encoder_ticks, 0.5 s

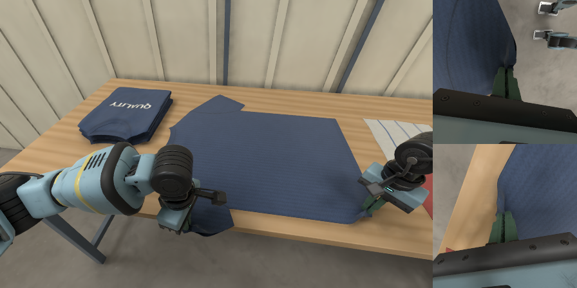R joints -40 135 35 95 -73 53 -99, 516 -351 848, 0 -1 -100, 70 71 0, 3. L joints 84 34 -72 119 67 -102 -22, 401 122 849, 0 1 -100, -98 19 0, 3. Torso joints 418. Base. Head 8 43. Camera 190 12 1331, 72 11 -68, 15 -99 0
1596,3585,2447,3133,1222,2657,917,3,3008,2433,1227,3405,2810,890,1797,3,418,0,0,2048,2145,2537

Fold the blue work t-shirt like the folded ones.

1660,3514,2399,3285,1129,2647,1014,0,3021,2458,1165,3524,2819,902,1911,0,418,0,0,2048,2144,2537
